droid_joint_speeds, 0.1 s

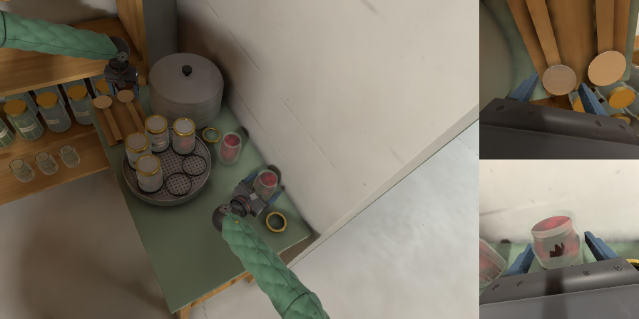R joints 63 27 -103 87 -23 -72 -66, 922 -76 881, 98 -10 -17, -10 -99 0, 95. L joints 84 50 -119 63 103 -58 50, 882 590 856, 0 0 -100, -63 78 0, 79. Torso joints 835. Base. Camera 374 -191 1811, 51 22 -83, 61 -78 16

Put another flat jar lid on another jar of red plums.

[0.00, 0.00, 0.00, -0.01, 0.00, 0.00, 0.00, 0.13, 0.02, -0.01, -0.07, -0.01, 0.05, 0.04, -0.01, 0.29, 0.004, 0.000, 0.000, 0.00]
